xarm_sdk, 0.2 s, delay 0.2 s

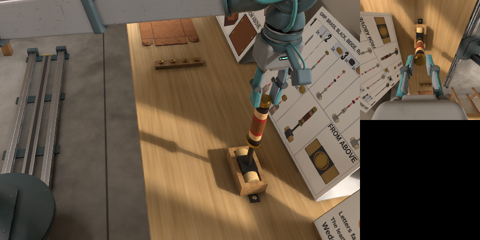R 829 -321 257, 0 0 -100, -100 -6 0, 28. Camera 570 -795 703, 13 69 -71, 99 -17 2
arm.set_servo_cartesian([829.3, -321.2, 256.8, 179.9, 0.2, -86.8])
arm.set_gripper_position(248)

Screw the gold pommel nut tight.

arm.set_servo_cartesian([829.3, -321.2, 256.8, 179.9, 0.2, -150.0])
arm.set_gripper_position(162)
